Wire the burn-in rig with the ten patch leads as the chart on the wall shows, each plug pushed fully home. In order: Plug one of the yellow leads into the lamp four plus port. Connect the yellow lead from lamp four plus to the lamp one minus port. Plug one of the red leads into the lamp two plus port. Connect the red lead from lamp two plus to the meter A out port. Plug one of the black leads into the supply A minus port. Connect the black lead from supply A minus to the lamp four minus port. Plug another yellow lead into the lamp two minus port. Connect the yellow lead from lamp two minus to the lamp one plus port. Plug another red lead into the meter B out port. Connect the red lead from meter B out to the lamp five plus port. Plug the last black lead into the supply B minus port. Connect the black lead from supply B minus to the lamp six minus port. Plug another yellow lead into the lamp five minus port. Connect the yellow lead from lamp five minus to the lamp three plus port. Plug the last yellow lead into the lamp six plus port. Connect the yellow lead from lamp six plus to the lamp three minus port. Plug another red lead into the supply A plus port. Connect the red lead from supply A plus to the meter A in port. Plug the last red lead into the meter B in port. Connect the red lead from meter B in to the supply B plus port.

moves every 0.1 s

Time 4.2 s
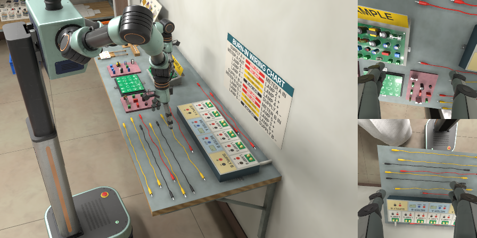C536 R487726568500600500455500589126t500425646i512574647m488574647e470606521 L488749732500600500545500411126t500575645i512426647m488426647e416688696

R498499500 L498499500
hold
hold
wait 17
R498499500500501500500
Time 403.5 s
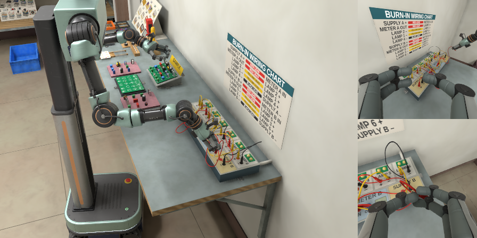C536 R547754552564577499497501400000t500494629i512506630m488498628e429712551 L489717689581533452449500414018t500518629i512483630m488483630e364711730

R510496514528508481500
R508499516528510482500
R506502517528511482500
R504508519527512482500
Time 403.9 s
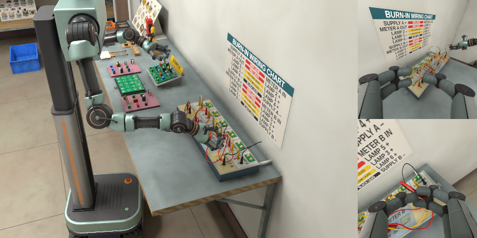C536 R551753558583554515490541410000t500494629i512506630m488498628e424713551 L489717689581533452449501414018t500518629i512483630m488483630e364711730

R503514518524512484500
R501525515515509490500
R500532512506504495500t500514490i500486492m500493495
R500531508t500510493i500489495m500495497
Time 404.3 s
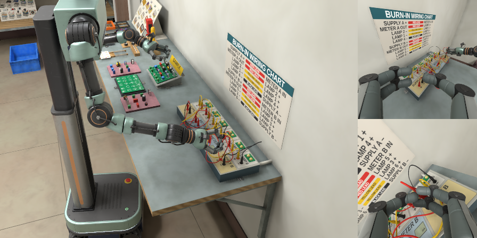C536 R553761564592537515487563423000t500494629i512506630m488498628e423718561 L489717689581533452449500414018t500518629i512483630m488483630e364711730

R499524503t500507496i500492497m500498499
R499513500500500500500t500507495i500492496
hold
hold
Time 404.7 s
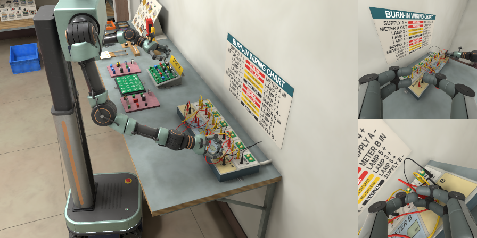C536 R553770565592536515488563424000t500493630i512506631m488499629e426718564 L489717689581533452449500414018t500518629i512483630m488483630e364711730

R499499501
hold
hold
hold
hold
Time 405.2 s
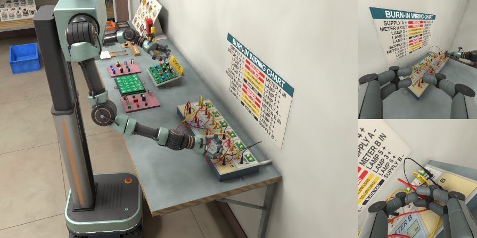C536 R553770565592536515488563423000t500493630i512506631m488499629e426718564 L489717689581533452449500414018t500518629i512483630m488483630e364711730

R496501501499499498500
R494504500498498495500
R494505498498499494500
R496505497
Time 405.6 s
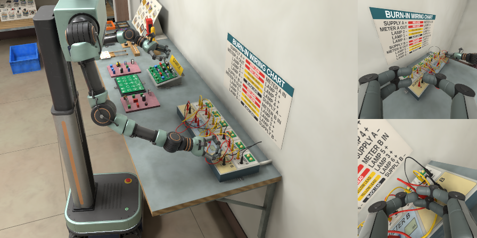C536 R551771565594531516492562422000t500493630i512506631m488499629e425718564 L489717689581533452449500414018t500518629i512483630m488483630e364711730

R499504500
R506502503499500500500
R511500506
R514499507
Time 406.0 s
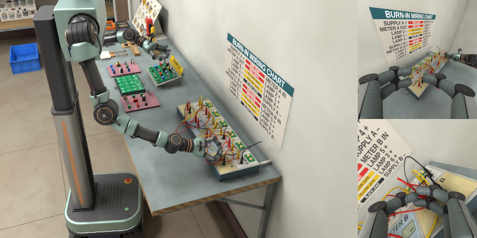C536 R554773566594531515493561421000t500493630i512506631m488499629e429718566 L489717689581533452449500414018t500518629i512483630m488483630e364711730

R512499507
R507499504
R501498500
R493498496
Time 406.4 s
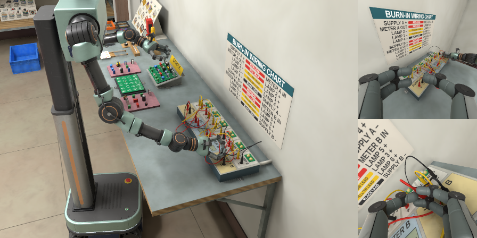C536 R557773568594531515493561421000t500493630i512506631m488499629e432717568 L489717689581533452449500414018t500518629i512483630m488483630e364711730

R488498495
R488499495
R492498497
hold
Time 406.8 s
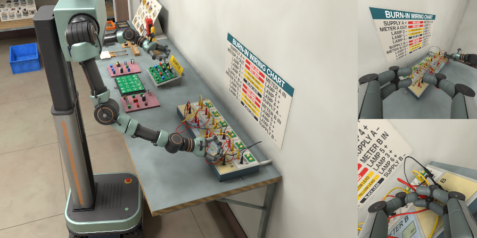C536 R553773566594531515492561421000t500493630i512506631m488499629e428718566 L489717689581533452449501414018t500518629i512483630m488483630e364711730

R499500500
R499502500
R499505500
R498506500
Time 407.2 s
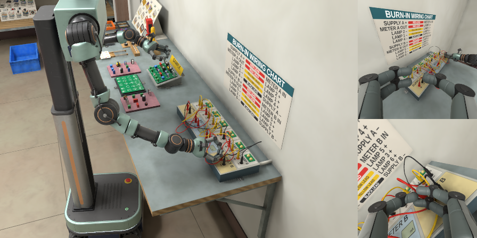C536 R553773566594531515493561421000t500493630i512506631m488499629e429718566 L489717689581533452449500414018t500518629i512483630m488483630e364711730

R499506500t500509494i500490495m500496497
R499503500i500491495
R499502500t500510493i500490495m500495497
Rt500512492i500489494m500494496
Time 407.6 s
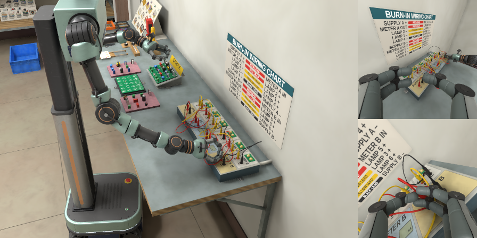C536 R553775566594531515493561421000t500493630i512506631m488499629e430718567 L489717689581533452449500414018t500518629i512483630m488483630e364711730

Rt500513490i500487492m500493495
Rt500515488i500485491m500491494
R498502501500500503500t500516487m500491493
R498502501499500506500t500516488
R498502500499500507500
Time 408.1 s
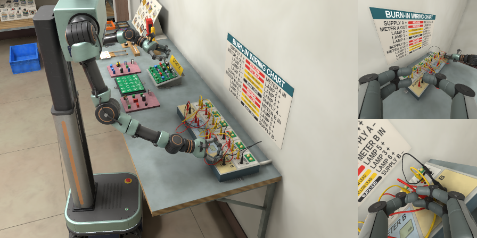C536 R553775566593534515491561421000t500493630i512506631m488498629e430718566 L489717689581532452449500414018t500518629i512483630m488483630e364711730

R498502499499500508500
R497502499499500508500
R497502499499500508500
R497503499499500509500
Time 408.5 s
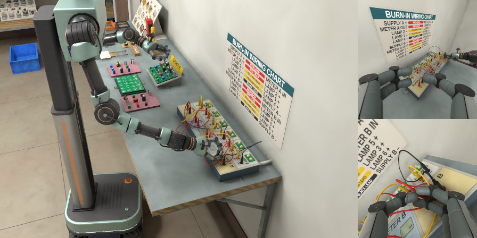C536 R553775566589544515485558420000t500493630i512505631m488498629e429718565 L489717689581532452449500414018t500518629i512483630m488483630e364711730

R497503498498500511500
R497504498498500512500
R496504497498501511500
R496506497499501507500
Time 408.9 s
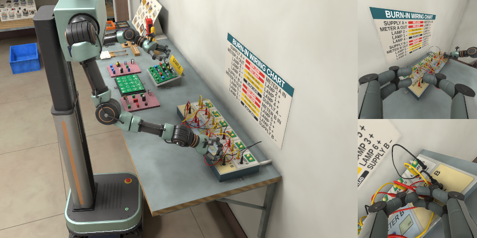C536 R553776566582555514477554419000t500493630i512506631m488498629e430717565 L489717689581533452449500414018t500518629i512483630m488483630e364711730

R496509497
R495512497
R495514497
R496515497
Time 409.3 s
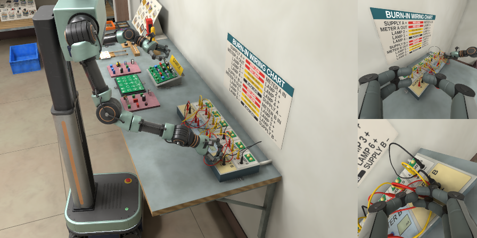C536 R553777565581557513475553419000t500493630i512505630m488498629e432717565 L488717690581532452449500414018t500518629i512483630m488483630e364711730

R496516498
hold
hold
hold
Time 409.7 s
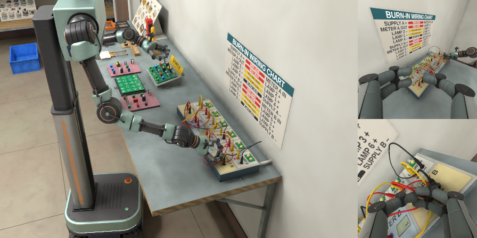C536 R553778565581557513476553419000t500492630i512505630m488497628e432716565 L488717690581532452449500414018t500518629i512483630m488483630e364711730

R495518498
R495520499
R495520499
R495520498
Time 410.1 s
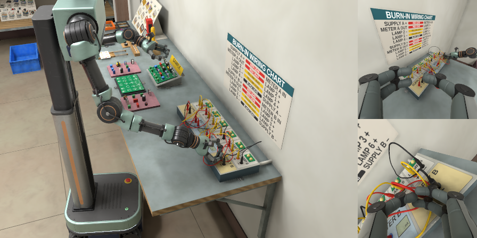C536 R553778566582556513476553419000t500492629i512504630m488497628e433716566 L488717690581532452449500414018t500518629i512483630m488483630e364711730

hold
hold
hold
R495522498
R496524497
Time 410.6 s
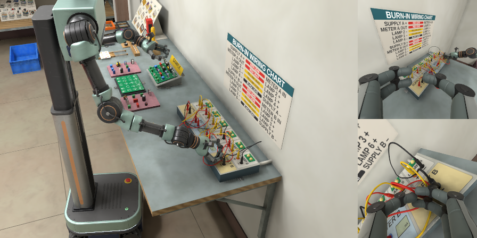C536 R553778566582556513476553419000t500491629i512504629m488496628e433716566 L488717690582532452449500414018t500518629i512483630m488483630e364711730

R496524498
hold
hold
R494523497
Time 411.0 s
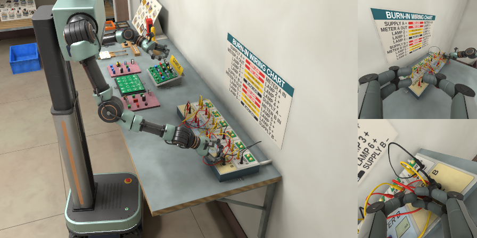C536 R554778566582556513476554419000t500491629i512503629m488496628e434716566 L488717690582532452449500414018t500518629i512483630m488483630e364711730

hold
hold
R496514498500500503500
R498502500500500501500m500493495
R499498500500500500500t500515491i500491494m500497496
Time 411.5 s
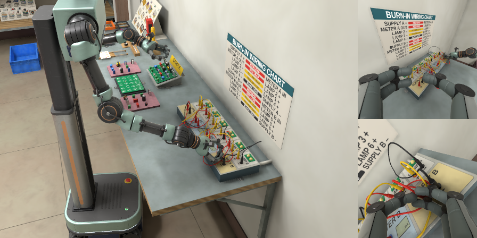C536 R554778566582556513476554419000t500491629i512504630m488496628e433717566 L488717690581532452449500414018t500518629i512483630m488483630e364711730

R499498500t500503496i500501498m500508500
Rt500492500i500510501m500515502
Rt500489501i500512501m500513502
Rt500488502i500513502m500515503
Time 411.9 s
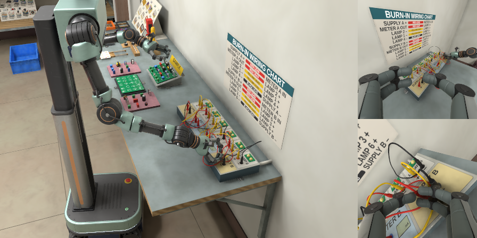C536 R553778566582556513476553419005t500487629i512511630m488507628e431717566 L489717689581533452449501414018t500518629i512483630m488483630e364711730

R500499499500500499500t500494501m500513502
Rt500499500i500503500m500511502
Ri500499500m500509502
Rm500507503
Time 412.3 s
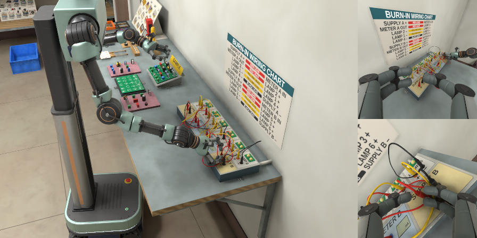C536 R553778566582556513476554419019t500481629i512518631m488517629e431717566 L489717689581533452449500414018t500518629i512483630m488483630e364711730

R499499500
Rm500498500
R497499500m500496499
R496498500m500495499
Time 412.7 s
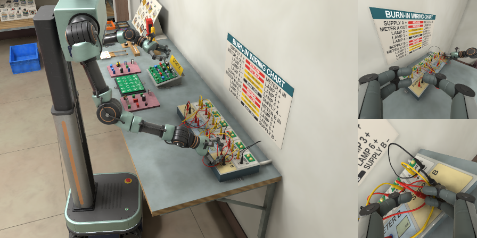C536 R553778566582556513476554419019t500482629i512517631m488520631e431717565 L489717689581533452449500414018t500518629i512483630m488483630e364711730

R494496499
R488490500
R481481501
R472473505499499500500
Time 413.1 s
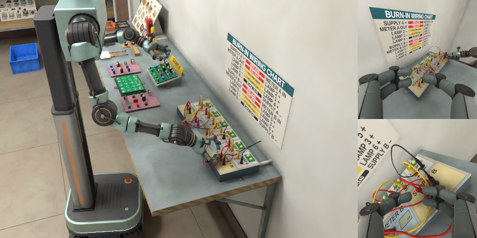C536 R549774566582556513476554419018t500482629i512517631m488517631e425718563 L489717689581533452449500414018t500518629i512483630m488483630e364711730

R464467510497497500500
R459465516494494499500
R456465521491490498500t500498500i500502500m500502500
R455467524488487498500t500490500i500511500m500511500
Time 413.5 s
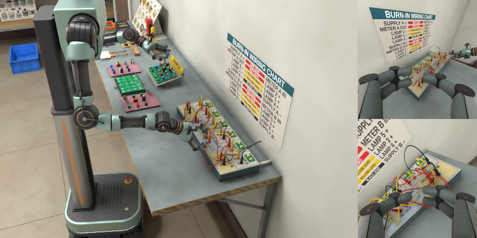C536 R533760572581556514483547413018t500482629i512517631m488517631e406717557 L489717689581532452449500414018t500518629i512483630m488483630e364711730

R455468526486485499500t500483503i500519505m500519505
R456469527485484499500t500482510i500521512m500521512
R455470529485483498500t500485511
R457472528485483498500t500491508m500508506
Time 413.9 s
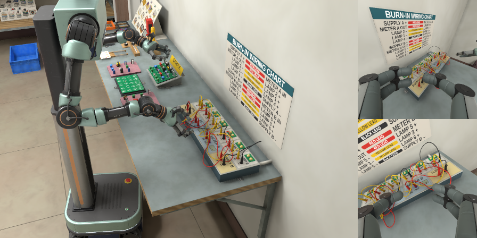C536 R514747583579558520504527404059t500462638i512539641m488539641e391713552 L489717689581532452449500414018t500518629i512483630m488483630e364711730

R458473527485484498500
R463476524486485498500
R469480521487486499500
R476485517490489499500
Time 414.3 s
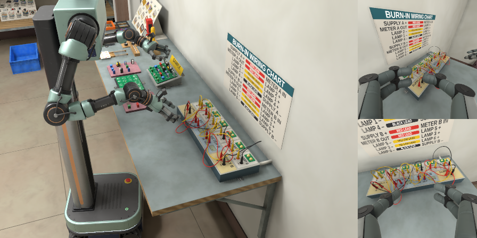C536 R498737593575561524525506403066t500458642i512541643m488541642e379710555 L489717689581532452449501414018t500518629i512483630m488483630e364711730

R483489512493492499500
R490493507496495500500
R496497503
hold
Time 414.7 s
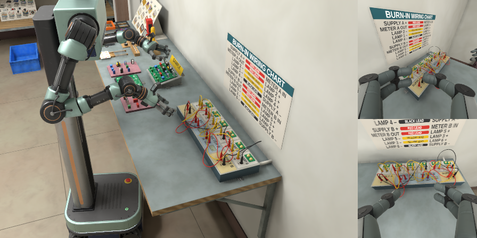C536 R493734597574563525532499405065t500458641i512541643m488541642e376710558 L489717689581532452449500414018t500518629i512483630m488483630e364711730

hold
hold
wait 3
R500500500
hold
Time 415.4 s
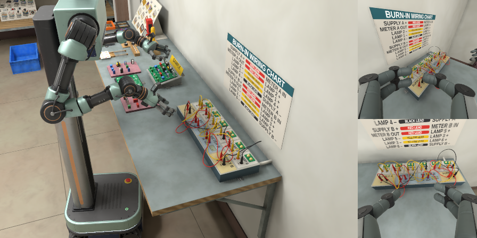C536 R494734597574563525532500405065t500458641i512541643m488541642e376710558 L489717689581532452449500414018t500518629i512483630m488483630e364711730

hold
R511504493504504500500t500501499i500499498m500498498
R523509485508508500500t500506494i500490488m500490488
R535514477512512501500t500512488i500489488m500488488
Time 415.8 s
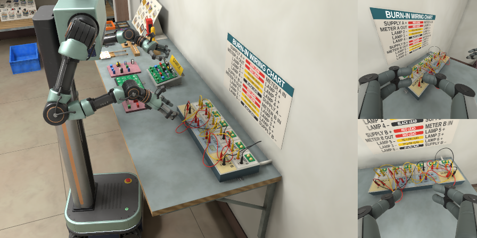C536 R498736594575561525527505404060t500460640i512537639m488537639e380710554 L489717689581532452449500414018t500518629i512483630m488483630e364711730

R542517473515514501500i500490491m500489492
R546519471516516501500t500506494i500491497m500491498
R547520470517517501500t500503498i500488499m500488499
R547521470517517501500t500503500m500495500
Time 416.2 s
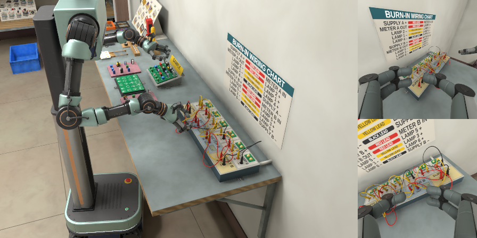C536 R519745580579557521503531405033t500471629i512522631m488521631e394712549 L489717689581533452449501414018t500518629i512483630m488483630e364711730

R547523470517517501500t500505500i500495500m500495500
R545526472516516501500t500506500i500497500m500497500
R541530474515515501500
R534533479513513500500t500504500m500498500
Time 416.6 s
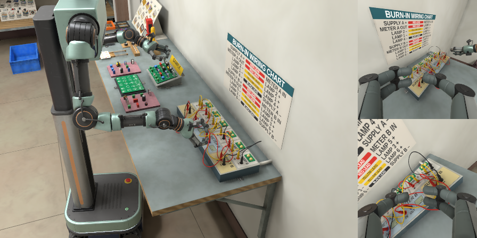C536 R536755569582554516484550415024t500477629i512518630m488518631e409716553 L489717689581533452449501414018t500518629i512483630m488483630e364711730

R525533485510510500500t500504500
R514530491505506500500t500504500
R505524496t500502499i500498499m500497499
R500515499500501500500t500502500i500500501m500499500
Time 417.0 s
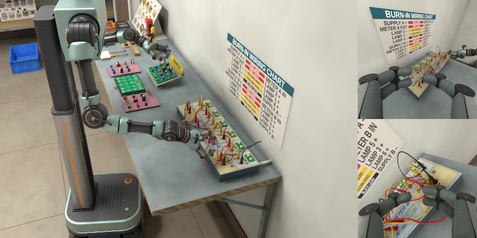C536 R544769564584553513476557421018t500481629i512516630m488516630e417717558 L489717689581533452449500414018t500518629i512483630m488483630e364711730

Rt500502499i500498499m500498499
Rt500501500i500501500m500501500
hold
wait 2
R499498500
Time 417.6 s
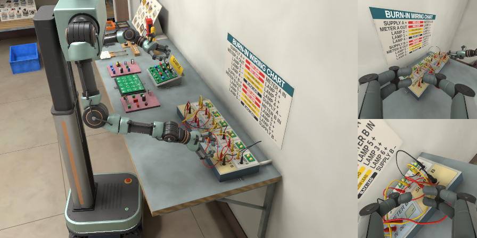C536 R544769565584553513476557422018t500482629i512517630m488517630e418718559 L489717689581533452449500414018t500518629i512483630m488483630e364711730

hold
hold
hold
R502503501
R505507502
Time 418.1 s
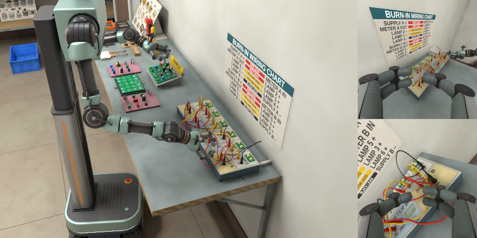C536 R544770565584553513476557422018t500482629i512517630m488517630e419718560 L489717689581533452449500414018t500518629i512483630m488483630e364711730

R507508502
R508508501
R507509501
R507508502
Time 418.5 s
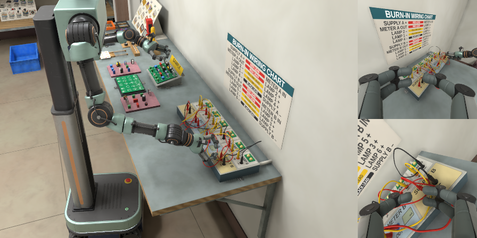C536 R548774565584553513476557422018t500482629i512517630m488517630e423718562 L489717689581533452449500414018t500518629i512483630m488483630e364711730

R508507502
R509504502500499500500
R507503501
R506501501
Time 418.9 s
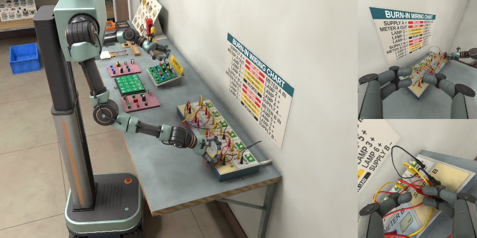C536 R552776566584553514477557421018t500482629i512517630m488517630e428717564 L489717689581533452449500414018t500518629i512483630m488483630e364711730

hold
hold
hold
hold
Rt500504500i500496500m500496500
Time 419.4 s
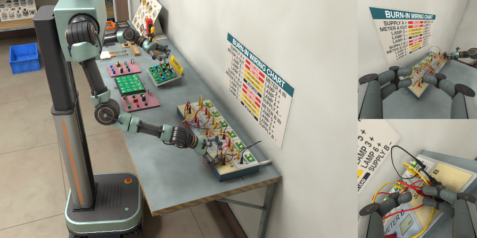C536 R552776566584553514477557421018t500482629i512517630m488517630e429717565 L489717689581533452449500414018t500518629i512483630m488483630e364711730

Rt500505500m500495500
Ri500496500
Rt500503500i500495500m500495500
Rt500503500m500495500
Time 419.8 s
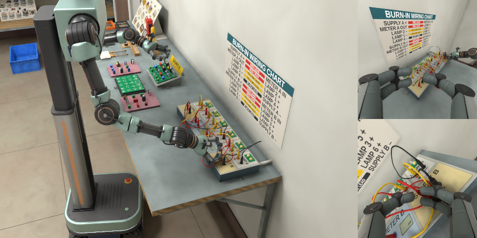C536 R552776566584553514477557421007t500487629i512512630m488511630e429717565 L489717689581533452449500414018t500518629i512483630m488483630e364711730

Ri500495500m500495500
Rt500503500i500495500m500495500
Rt500504500i500498500m500495500
Rt500504500i500501500m500495500
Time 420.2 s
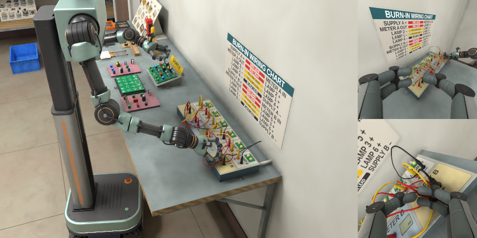C536 R552776566584553514477557421000t500491629i512509631m488505631e429717565 L489717689581533452449500414018t500518629i512483630m488483630e364711730

Rt500504500m500495500
Rt500502499i500497499m500499499
Rt500507495i500492496m500495496
Rt500512490i500487493m500491493
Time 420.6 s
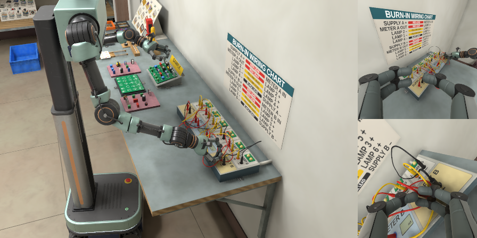C536 R552776566584553514477557421000t500493629i512508630m488502629e429717565 L489717689581533452449500414018t500518629i512483630m488483630e364711730

Rt500513489i500486492m500490493
Rt500512491
Rt500509494i500491495m500495497
Rt500506496i500493497m500498499
Rm500497499
Rt500506496m500497499
R499499500t500509494i500491495m500495497
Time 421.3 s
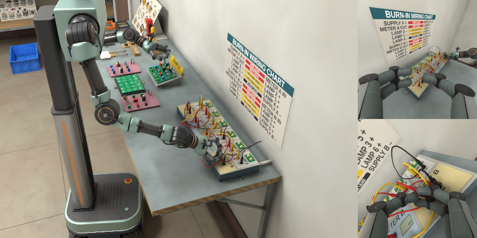C536 R552776566584553514477557421000t500493629i512507630m488500629e429717565 L489717689581533452449500414018t500518629i512483630m488483630e364711730

R499497500t500507496i500493497m500496498
R499496500t500509494i500491495m500495497
R499494500t500507496i500493496m500497498
R499492500t500508494i500491495m500495497
